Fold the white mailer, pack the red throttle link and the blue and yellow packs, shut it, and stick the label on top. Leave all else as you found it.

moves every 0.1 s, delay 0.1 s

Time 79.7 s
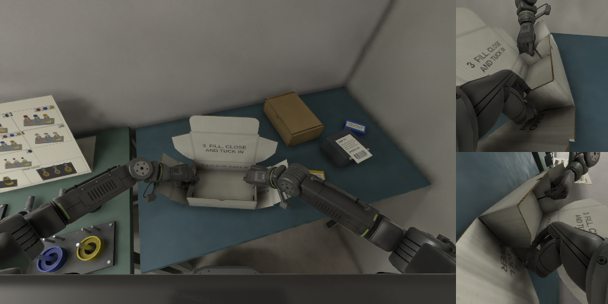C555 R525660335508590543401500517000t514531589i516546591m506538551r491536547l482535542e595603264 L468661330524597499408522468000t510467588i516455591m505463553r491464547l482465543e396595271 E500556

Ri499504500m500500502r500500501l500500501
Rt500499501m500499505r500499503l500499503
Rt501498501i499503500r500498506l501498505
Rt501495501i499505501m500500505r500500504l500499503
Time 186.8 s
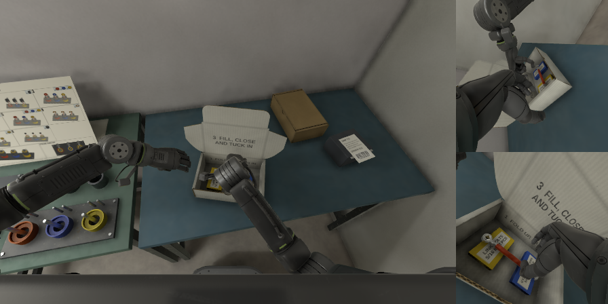C555 R504649336500600501515499599034t514510601i514573604m504541583r492533570l483530558e547619254 L460637333511596527401510505043t513489604i518433605m503433605r490432602l477431592e386582270 E500556

Rt498484500i503508500m500537513r498549523l493553523
Ri502504499m500520501r501528504
Rm500511499r501513498l499521495
Rr500508499l500509495
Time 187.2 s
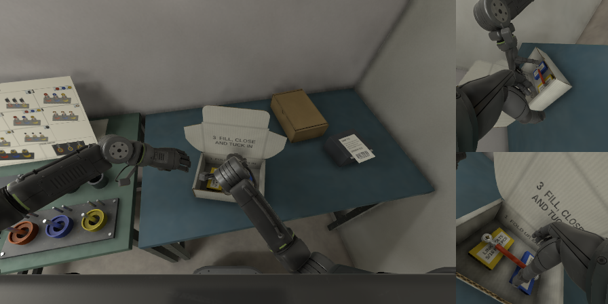C555 R504649336500600501515499599081t513490603i517587605m503585605r490583603l476581589e547619254 L460637333511596527401510505043t513489604i518433605m503433605r490432602l477431592e386582270 E500556

R503498498501496500500t500505501i500492501m500492500r500497499l501491503 L506490502498496498500t500498500i500501500r500502500l500502500
R508497497503488499500t500511501i500486501m500488500r500489500l501494503 L514474508496490496500t500491499i499505500m500502500
R512496496504482498500t500515501i500487500m500488500l501494503 L520460512493485493500t500497500i500502500m500501500
R515495496505479498500t500512500i500490500m500488500r500489500l500493502e538499500 L522455512492482492500t500490499i500505500m500504500
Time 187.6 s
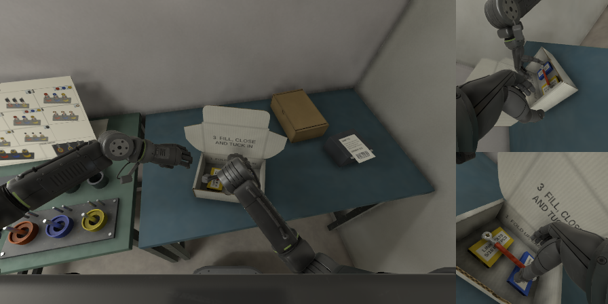C555 R505648336501600503507497600067t513498605i517577606m503579605r490580602l477579590e550620254 L463632335512596525401513498037t513484604i518435605m503434605r490434603l477432592e387581270 E500556

R515494495505478498500t500511500i500489500m500488500r500489500l500490501 L520456510491481491500t500503500i500499500m500501500
R514494495505478498500t500512500i500488500m500488500r500489500l500489500 L518459509492481491500
R514493495505478497500t500503500i500497500m500499500l500495500 L517462510492482491500
R514493495504478497500t500506500i500498500m500499500r500493500l500495500 L516466511491482491500
